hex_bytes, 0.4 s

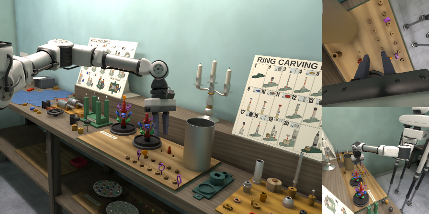R 24 344 907, 9 96 -26, -80 -8 -59, 29. Camera 461, 2 27 96, 100 -7 0

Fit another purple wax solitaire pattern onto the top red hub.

A3E9C4A6E7DAB5199EBD5
